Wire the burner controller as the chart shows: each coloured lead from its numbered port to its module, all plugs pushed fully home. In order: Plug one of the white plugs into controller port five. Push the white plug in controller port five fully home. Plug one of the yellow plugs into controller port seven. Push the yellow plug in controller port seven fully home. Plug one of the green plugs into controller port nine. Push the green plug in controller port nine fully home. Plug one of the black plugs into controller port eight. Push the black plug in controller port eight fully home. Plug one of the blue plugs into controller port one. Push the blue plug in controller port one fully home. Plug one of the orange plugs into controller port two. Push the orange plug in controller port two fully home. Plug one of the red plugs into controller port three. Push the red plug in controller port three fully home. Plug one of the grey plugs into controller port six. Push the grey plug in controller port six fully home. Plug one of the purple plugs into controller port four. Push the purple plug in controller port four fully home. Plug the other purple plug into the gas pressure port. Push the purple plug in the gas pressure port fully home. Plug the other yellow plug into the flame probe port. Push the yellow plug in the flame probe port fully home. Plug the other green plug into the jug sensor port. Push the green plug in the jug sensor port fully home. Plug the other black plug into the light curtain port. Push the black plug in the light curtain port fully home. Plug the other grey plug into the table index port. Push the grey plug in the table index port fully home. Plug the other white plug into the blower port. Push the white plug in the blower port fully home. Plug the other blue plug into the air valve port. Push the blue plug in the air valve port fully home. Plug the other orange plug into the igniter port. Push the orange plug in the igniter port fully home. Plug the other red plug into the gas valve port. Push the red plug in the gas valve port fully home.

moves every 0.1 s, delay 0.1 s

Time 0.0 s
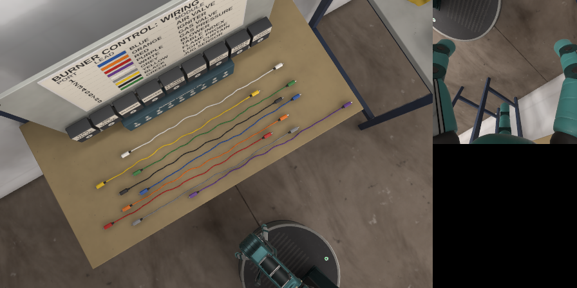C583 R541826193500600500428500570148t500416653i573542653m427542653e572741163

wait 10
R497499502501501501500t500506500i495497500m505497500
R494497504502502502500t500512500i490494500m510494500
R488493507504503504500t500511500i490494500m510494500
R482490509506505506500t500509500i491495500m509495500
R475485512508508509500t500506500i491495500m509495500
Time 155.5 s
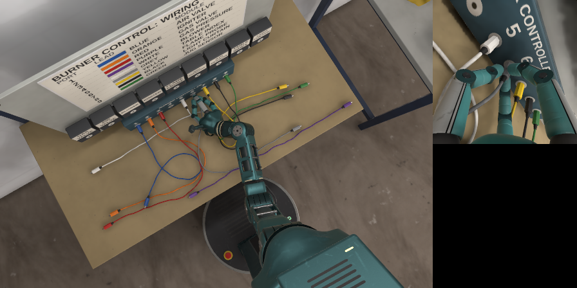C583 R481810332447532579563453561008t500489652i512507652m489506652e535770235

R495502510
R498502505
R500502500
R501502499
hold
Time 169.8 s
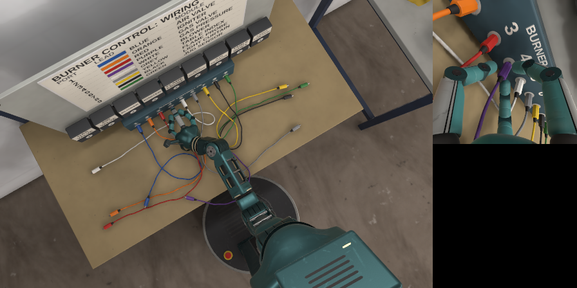C583 R461810319452533581566453559027t500478653i519511653m481511653e533771226

R500504500t500505500
R500503500t500505500i495497500m505497500
Rt500505500i495497500m505497500
Rt500505500i499500500m505497500
Rt500505500m501499499
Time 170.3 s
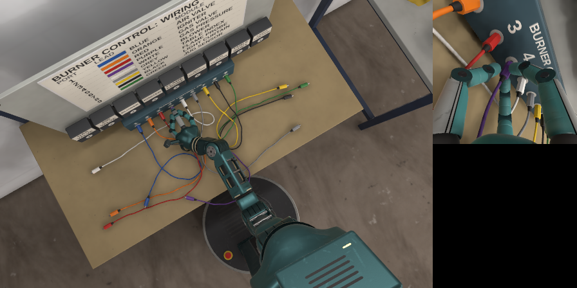C583 R461811319451533581566453559014t500485653i514508653m487508653e533771226

Rt500509496i486492493m513492493
Rt500516491i477486486m522487486
Rt500518490i475485484m524486484
Rt500518489i474485483m525486483
Rt500520488i472484480m527484480
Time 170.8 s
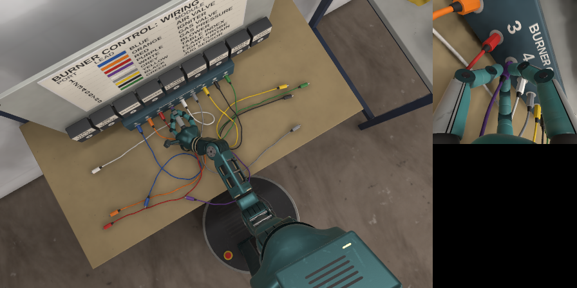C583 R461811319451533581566453559010t500488652i512507653m489507653e533771226

Rt500522486i470483477m530483477
Rt500523486i469482476m531482476
R499501502498500499500
R498500504497500498500
R497500506497501498500
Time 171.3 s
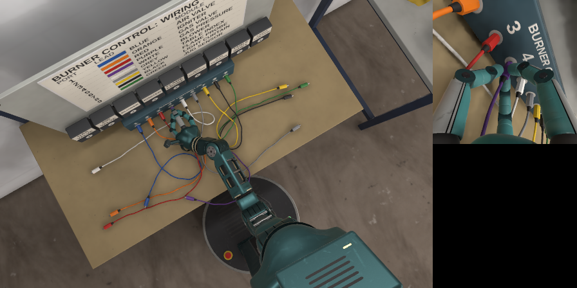C583 R461810319451533581566453559009t500488652i512507653m489506653e533771226

R495501507
R494502509499500499500
R494502511
R493502512
R493502513
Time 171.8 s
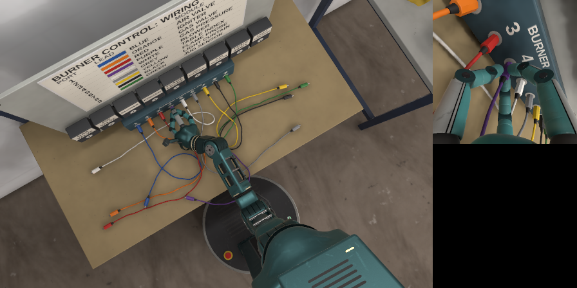C583 R461810320452536580565453560009t500489652i512507652m489506653e532770228

hold
R495502509
R498502504
R501502499
R501502498
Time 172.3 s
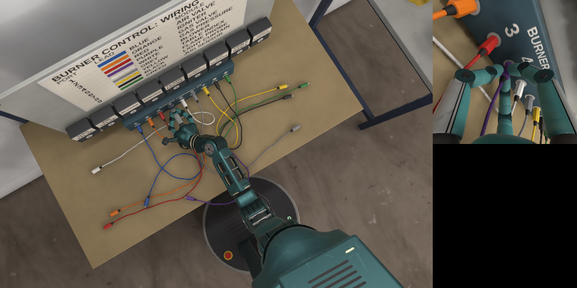C583 R460810320452536580565453560009t500488652i512507652m489506652e532770229

R501502499
hold
hold
R501502499t500520487i472484479m527484479
R502502498t500509494i484491490m515491490
